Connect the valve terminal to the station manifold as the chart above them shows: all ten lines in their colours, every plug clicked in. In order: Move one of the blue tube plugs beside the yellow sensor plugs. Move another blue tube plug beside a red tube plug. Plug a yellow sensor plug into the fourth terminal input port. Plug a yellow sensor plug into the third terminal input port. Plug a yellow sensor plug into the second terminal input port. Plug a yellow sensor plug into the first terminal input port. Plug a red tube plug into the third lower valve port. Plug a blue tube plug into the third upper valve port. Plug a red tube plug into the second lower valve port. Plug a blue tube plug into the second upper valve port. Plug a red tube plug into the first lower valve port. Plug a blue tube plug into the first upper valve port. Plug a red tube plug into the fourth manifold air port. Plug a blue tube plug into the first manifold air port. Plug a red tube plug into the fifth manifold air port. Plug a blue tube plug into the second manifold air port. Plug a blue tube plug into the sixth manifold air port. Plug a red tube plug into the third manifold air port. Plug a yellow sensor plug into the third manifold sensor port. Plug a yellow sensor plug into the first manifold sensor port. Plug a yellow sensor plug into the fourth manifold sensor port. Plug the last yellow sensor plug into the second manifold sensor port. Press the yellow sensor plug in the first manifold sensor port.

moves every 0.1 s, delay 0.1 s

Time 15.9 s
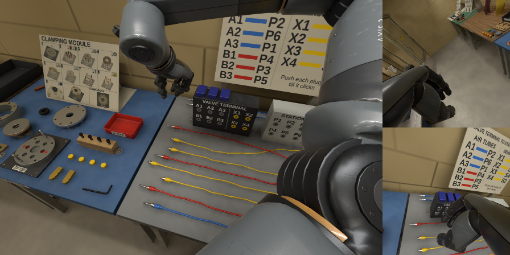C548 R486580356481598512573506568022t517527623i525566625m506566625r487540567e563514329 L362527196499600500599500485022t516472624i525434624m506434624r487460566e418543142 E465548

R503496504
hold
hold
R500501500
R500507500500499499500
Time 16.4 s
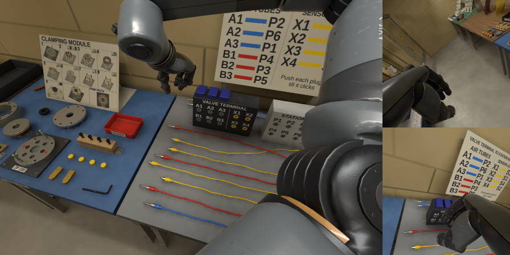C548 R487578358485598514573501569022t517527623i525566625m506566625r487540567e562514329 L362527196499600500599500485022t516472624i525434624m506434624r487460566e418543142 E465548

R499515500499497498500
R498528501498495497500
R497540502497494495500e487507508
R496547503497493494500
R493549504497492494500
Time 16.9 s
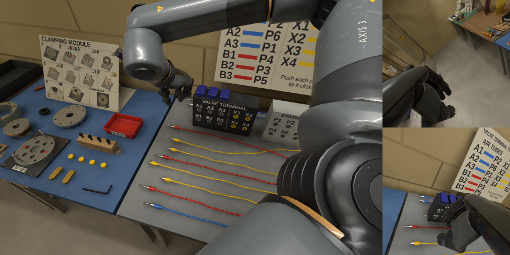C548 R486595358491599509566499575022t517527623i525566625m506566625r487540567e556518332 L362527196499600500599501485022t516472624i525434624m506434624r487460566e418543142 E465548

R491550506497492494500
R489549509497492494500
R486544515496492494500
R484539523496492495500
R486530533497492495500
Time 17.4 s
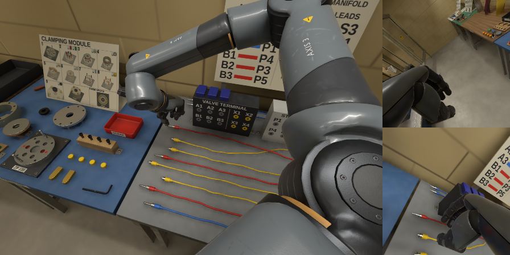C548 R480620365502600501554499584022t517527623i525566625m506566625r487540567e542528339 L362527196499600500599501485022t516472624i525434624m506434624r487460566e418543142 E465548

R491522540497492495500
R499514546497493496500
R506509549498494497500
R512506550499496498500e497509502
R515505550500498499500e499508501
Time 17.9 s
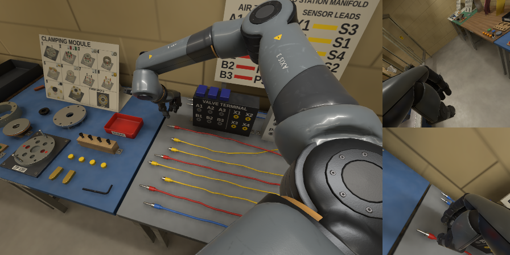C548 R480629389510599496544500590022t517527623i525566625m506566625r487540567e536536340 L362527196499600500599501485022t516472624i525434624m506434624r487460566e418543142 E465548

R518505549
R521507548
R525510544
R529513539
R531517531
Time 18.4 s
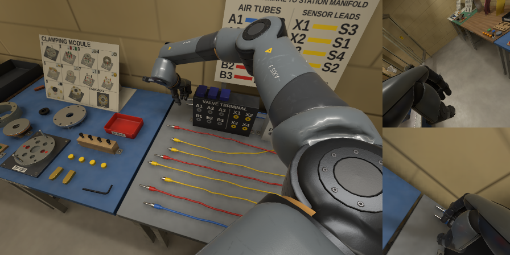C548 R491634412510599495543500590022t517527623i525566625m506566625r487540567e537544341 L362527196499600500599500485022t516472624i525434624m506434624r487460566e418543142 E465548

R530518522
R524515512
R516510505501500500500
R508505501
R504502500
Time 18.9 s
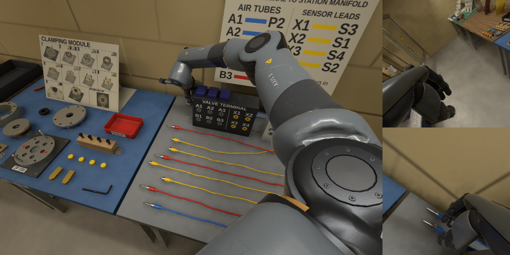C548 R502641419510599496543499590022t517527623i525566625m506566625r487540567e539549341 L362527196499600500599500485022t516472624i525434624m506434624r487460566e418543142 E465548

hold
hold
R504504502
R505507503
R506511504500501501500
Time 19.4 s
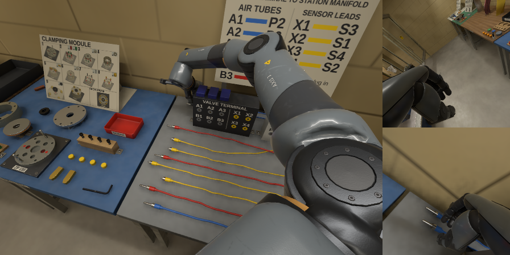C548 R502643419511599496543499590022t517527623i525566625m506566625r487540567e539550341 L362527196500600500599500485022t516472624i525434624m506434624r487460566e418543142 E465548

R507514505
R507514505 L502499501
R505514503
R504511500 L502499501
R502510497
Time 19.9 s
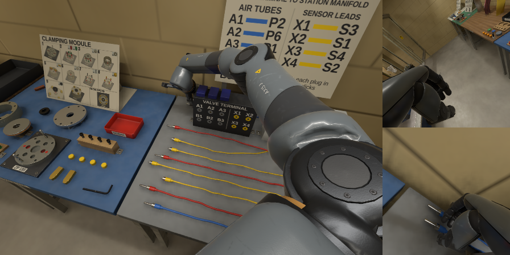C548 R504649420513599494545500589022t517527623i525566625m506566625r487540567e535555341 L362527196500600500599500485022t516472624i525434624m506434624r487460566e418543142 E465548

R501508496
R501507495
R501506496 L502499499
R500507496 L502499499
R501508497
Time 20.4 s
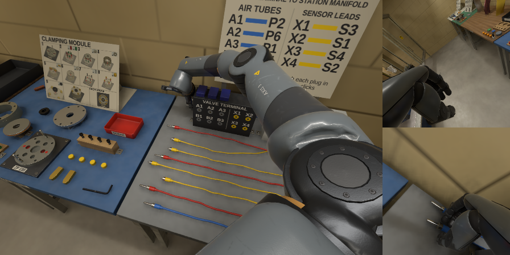C548 R503650419512599495545499589023t517527623i525567625m506566625r487540567e535556341 L362527196500600500599500485022t516472624i525434624m506434624r487460566e418543142 E465548

Ri500498500
hold
hold
Ri500497500
R502506498i500499500
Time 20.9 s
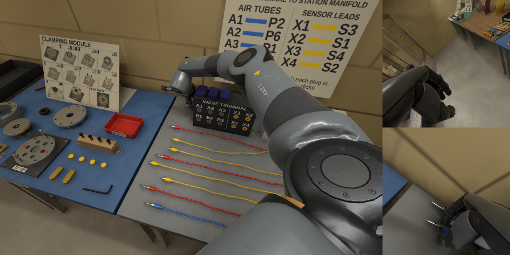C548 R503650419512599495545499589023t517527623i525567625m506566625r487540567e535556341 L362527196500600500599500485022t516472624i525434624m506434624r487460566e419543142 E465548

R502504498t501512497i499493498m500494498r500500499
R502501499t502525492i499487496m500488495r500500497
R503497500t503531487i499483494m500485493
R503493501t502520492i499490497m500489496r500500497
R504493502t501512495i499492497m500492497r500500497
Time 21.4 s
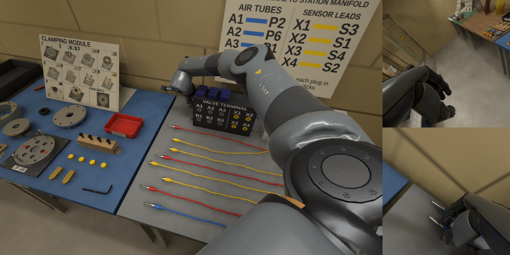C548 R503650419512599495545499589005t517539621i525561623m506561623r487540564e536555341 L362527196500600499599500485022t516472624i525434624m506434624r487460566e419543141 E465548

R503497501t501510497i499492498m500493498r500500497
R504503501t501505499i500496499m500496499r500500497
R503507500t500498502m500500501r500500497
R504510500t500493503i500504502m500503502r500501498
R504511500
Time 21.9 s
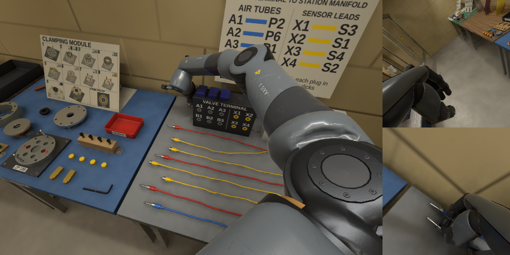C548 R503649420512599495545499589000t517543620i524557622m506558623r487540559e536556342 L362527196500600500599500485022t516472624i525434624m506434624r487460566e419543142 E465548

Rt500495502i500502502m500500501r500502499
Rt500496502m500500501r500501500
R503509501t500495502r500500501
Rt500494502i500501500m500501500r500499503
Rr500499503
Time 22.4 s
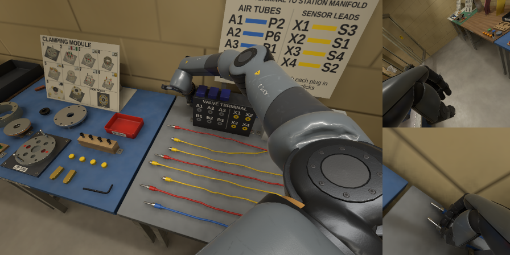C548 R503649420511599495545499589003t517539621i525560624m506559624r487542559e535556342 L362527196500600500599500485022t516472624i525434624m506434624r487460566e419543142 E465548

Rt500495502m500501500r500499503
Rt501495501i500503500m500504500r500500503
R504506502t500491501i501509501m500509501r500500504
Rt501488501i501513501m500512501r500500504
Rt501487501i501514501m500510501
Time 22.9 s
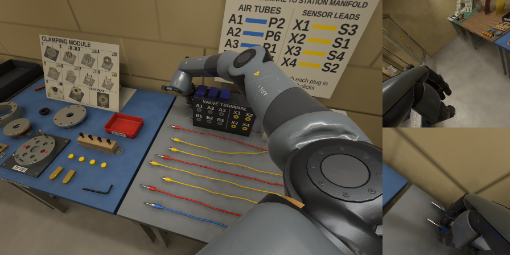C548 R503650420512599495545499589019t516530623i525564624m506568625r487541565e535556341 L362527196500600500599500485022t516472624i525434624m506434624r487460566e419543142 E465548

Rt501487501i501513501m500506500
Rt501487500i501510500
Rt500488500i501507500
Rt500489500
hold
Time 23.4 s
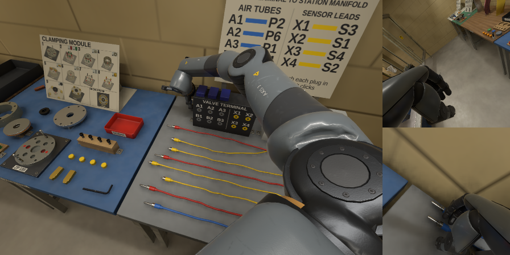C548 R503650420512599495545499589040t517518623i526577624m506574625r487541566e535556341 L362527196500600500599500485022t516472624i525434624m506434624r487460566e419543142 E465548

Rt500496501i500503500
Rt501507500i500498500m500497499r500500499
R503506501t501515499i500494500m500494498r500500497
Rt502524496i499489499m500490497
R504506502t503523495i499488498r500500497
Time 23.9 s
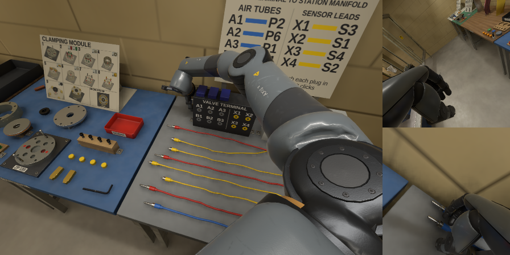C548 R503651420512599495545499589027t517528622i526575624m506568623r487541564e535557342 L362527196500600500599500485022t516472624i525434624m506434624r487460566e419543142 E465548

Rt500492501i500499500m500506501r500500503
R503505501
R503498500t499481504i500506502m500509503
R503491500t499487502m500503501r500500501
R503490500t499490501
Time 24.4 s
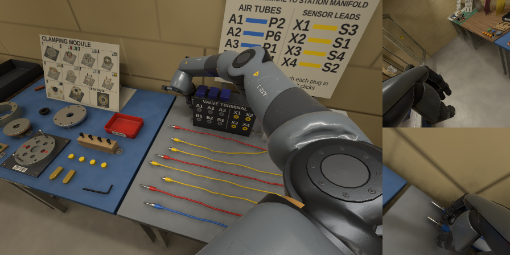C548 R503650420512599495545499589038t517520624i526575625m506574625r487541567e535555341 L362527196500600499599500485022t516472624i525434624m506434624r487460566e419543141 E465548

Rt500498500i500500499
Rt500502500i500499500
Ri500499500
Rt500503500i500498500m500498500
R503497499t500506500i499494500m500495500
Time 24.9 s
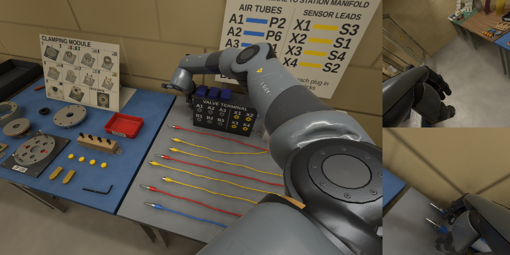C548 R504648420512599495545499589038t517519624i526574625m506574625r487541567e536554341 L362527196500600499599500485022t516472624i525434624m506434624r487460566e419543141 E465548

R502496498m500495500
R500493495t500505500i499495500m500495500
R498491493t500504500i500496500m500496500
R497490492t501507499i500495499m500496499r500500499
R497491491501499503500t500501500i500498500m500498500r500499500
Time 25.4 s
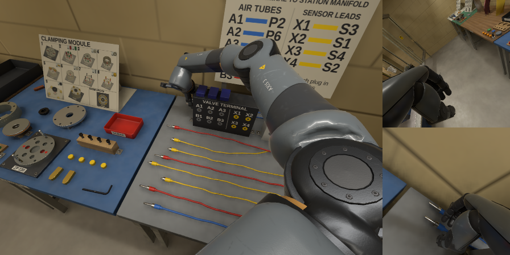C548 R502645418512599495545500589023t517527624i525566625m506567624r487541567e538551341 L362527196500600499599500485022t516472624i525434624m506434624r487460566e418543141 E465548

R498492493t500504499i500497499m500497499
R499494495t500499500i500501500m500500501
Rm500501500
R500498499r500501500
hold
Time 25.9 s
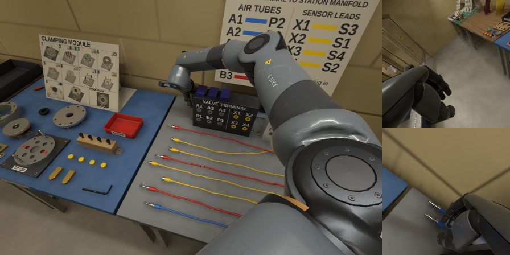C548 R501643416511599495544500590021t517528623i525566624m506566624r487540567e539549341 L362527196500600499599500485022t516472624i525434624m506434624r487460566e418543141 E465548

hold
R502501502
R504503506
R506505509501499501500
R507508511
R506510510500498502500
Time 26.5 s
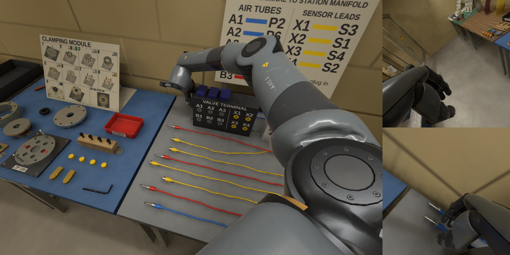C548 R503645419512599496544499590021t517528623i525566624m506566624r487541567e538552342 L362527196500600500599500485022t516472624i525434624m506434624r487460566e419543142 E465548

R505511508
R505510504
R505510501 L502499500
R503510498 L502499501
R502509496
